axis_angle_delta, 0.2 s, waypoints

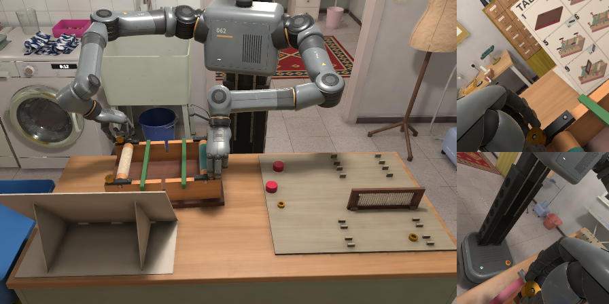R 498 -345 126, -3 2 -100, -64 76 4, 20, tips 17 30 123, 25 65 124, 6 68 124, -13 40 64. L 601 16 124, 4 1 -100, -97 -22 -4, 19, tips 17 -30 123, 25 -67 124, 6 -63 124, -14 -43 56. Base. Camera 1439 229 839, -79 -16 -60, -21 98 1

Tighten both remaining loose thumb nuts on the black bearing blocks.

right position: -0.2 0.1 0.1; rotation: 0.01 -0.01 -1.00 27.4; gripper: 0.5; thumb: 0.1 1.4 -0.4; index: -0.1 -0.7 -0.2; middle: 0.0 -0.8 -0.2; ring: 0.0 0.0 -0.5
left position: 0.0 -0.1 0.0; rotation: 0.12 0.44 -0.89 0.4; gripper: 0.4; thumb: 0.4 -1.9 -0.6; index: -0.1 1.3 -0.4; middle: 0.0 0.8 -0.3; ring: 0.0 0.0 0.0
base: 0.0 0.0 0.0
